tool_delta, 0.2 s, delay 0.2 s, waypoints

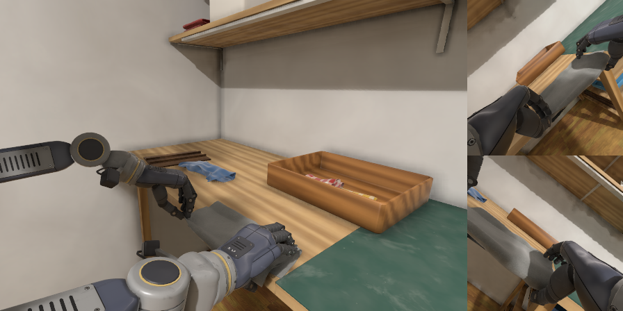R 59 310 388, 44 77 46, 54 -64 55, 76, tips 15 2 125, 21 92 126, 4 94 125, -13 92 122, -27 90 109. L -115 285 524, 29 95 11, -88 31 -35, 0, tips 16 -41 122, 21 -54 124, 4 -54 124, -13 -51 122, -27 -53 109. Base. Camera 1070, 0 27 96, 100 -1 0

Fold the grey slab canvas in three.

R501504491500500500490t500506500i500495499m500493500r500495500l499498500 L500500501t501495498i500505498m500501500r500500500l500500500 B500500500
